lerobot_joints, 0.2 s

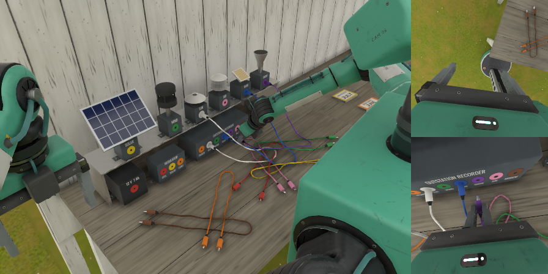R joints 89 58 -120 95 54 -40 64, 672 -408 51, 52 -3 -85, -7 -100 0, 13. L joints 120 74 -85 118 -66 115 -130, 413 389 453, 0 0 -100, 0 -100 0, 110. Torso joints 725. Base. Camera 18 453 814, 58 -58 -57, -73 -68 -5
{"right_j1.pos": 88.7, "right_j2.pos": 58.0, "right_j3.pos": -119.6, "right_j4.pos": 94.5, "right_j5.pos": 53.7, "right_j6.pos": -39.7, "right_j7.pos": 63.8, "right_grip.pos": 12, "left_j1.pos": 119.7, "left_j2.pos": 74.4, "left_j3.pos": -85.0, "left_j4.pos": 118.4, "left_j5.pos": -65.9, "left_j6.pos": 114.8, "left_j7.pos": -130.3, "left_grip.pos": 100, "t1.pos": 725.2, "forward.pos": 0.0, "left.pos": 0.0, "turn_left.pos": 0.0}

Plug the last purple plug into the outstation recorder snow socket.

{"right_j1.pos": 88.7, "right_j2.pos": 58.0, "right_j3.pos": -119.6, "right_j4.pos": 94.5, "right_j5.pos": 53.7, "right_j6.pos": -39.7, "right_j7.pos": 63.8, "right_grip.pos": 0, "left_j1.pos": 119.7, "left_j2.pos": 74.4, "left_j3.pos": -85.0, "left_j4.pos": 118.4, "left_j5.pos": -65.9, "left_j6.pos": 114.8, "left_j7.pos": -130.3, "left_grip.pos": 100, "t1.pos": 725.2, "forward.pos": 0.0, "left.pos": 0.0, "turn_left.pos": 0.0}
